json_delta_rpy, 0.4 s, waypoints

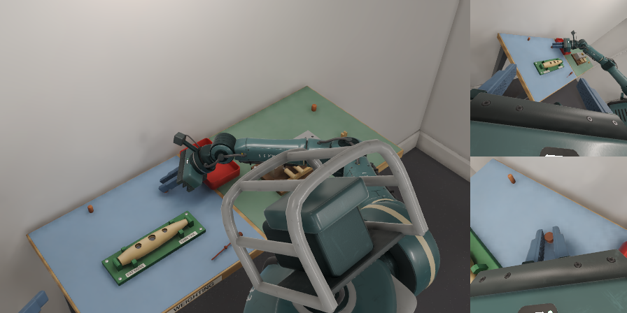R 643 -83 27, 50 58 -65, 76 -65 0, 16. L 389 376 247, 54 -76 -38, -63 -65 41, 110. Base. Camera -238 386 1087, 56 -45 -70, -63 -78 0

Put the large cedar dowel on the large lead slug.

{"right": {"position": {"x": -35.6, "y": 32.5, "z": 45.7}, "rotation": {"roll": 0.0, "pitch": -0.1, "yaw": 7.2}, "grip": 0.00}, "left": {"position": {"x": -0.1, "y": 0.0, "z": 0.0}}}
